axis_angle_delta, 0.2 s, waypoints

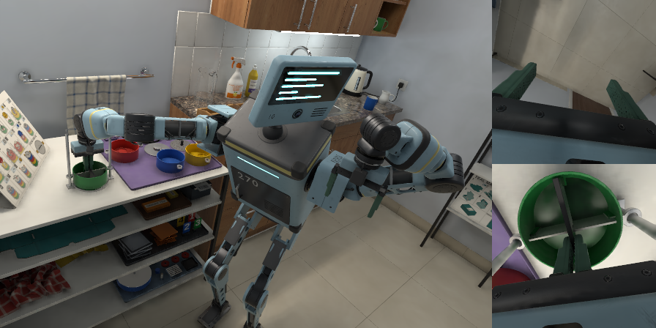R 371 -644 61, 0 1 -100, 96 -30 0, 5. L 305 341 425, 0 0 -100, 0 100 0, 110. Base. Camera 1134 427 921, -78 -38 -50, -53 82 20

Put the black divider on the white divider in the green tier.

right position: 0.0 0.0 -0.5; gripper: 0.0
left position: 0.0 0.0 0.0
base: 0.0 0.0 0.0
